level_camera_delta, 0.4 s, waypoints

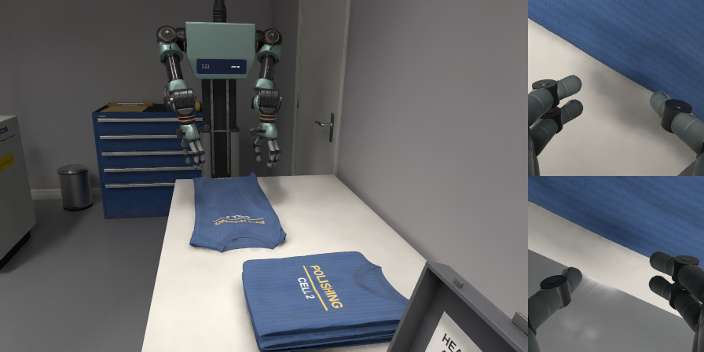R -258 389 1362, 9 100 4, 63 -2 -78, 58, tips 0 -38 145, 12 36 146, -12 37 146. L 11 388 1400, -4 100 -2, -64 -2 76, 58, tips 0 38 145, 12 -37 146, -12 -37 146. Base. Camera 559, 1 31 95, 100 -2 0

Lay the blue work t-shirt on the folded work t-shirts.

R531489486501553502501t500500500i500500500m500500500 L482489483498554503501t500500500i500500500m500500500
